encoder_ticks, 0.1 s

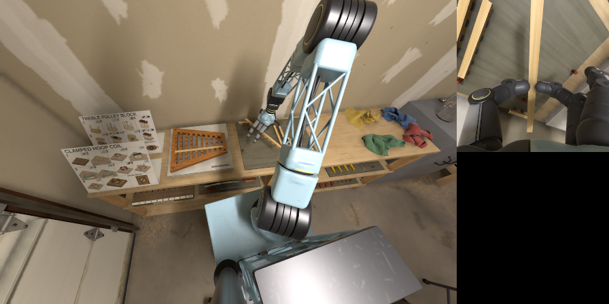R joints 33 42 9 111 -3 34 -136, 602 -229 117, -6 12 -99, -40 91 13, 8, tips 0 -17 158, 30 105 171, 0 14 160, -30 106 171. Torso joints 652. Base. Head -16 57. Camera 7 184 930, 52 -15 -84, -28 -96 0
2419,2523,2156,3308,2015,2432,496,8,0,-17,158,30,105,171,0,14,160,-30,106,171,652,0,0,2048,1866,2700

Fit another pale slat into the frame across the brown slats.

2362,2518,2177,3318,1996,2438,485,0,0,-14,157,30,105,171,0,11,159,-30,105,171,651,0,0,2048,1867,2700
